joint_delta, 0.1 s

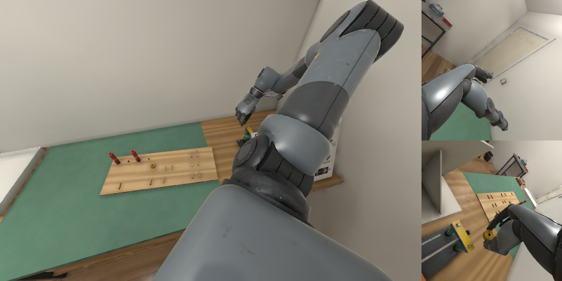R joints 30 127 -95 86 -3 68 30, 261 -620 1015, 10 -11 -99, 32 94 -8, 10, tips 17 28 123, 25 63 125, 6 45 63, -14 43 56. L joints -46 80 68 137 -122 34 -40, 486 277 1347, 74 -67 -2, -66 -74 11, 96, tips 17 13 122, 29 -106 123, 6 -107 125, -18 -107 121. Torso joints 725. Base. Head -57 48. Camera 94 -66 1478, 37 -56 -74, -83 -55 0

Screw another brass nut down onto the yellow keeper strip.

R480456493408515587527490t503513497i499487496m500500500r500500500 B500500500 E501500
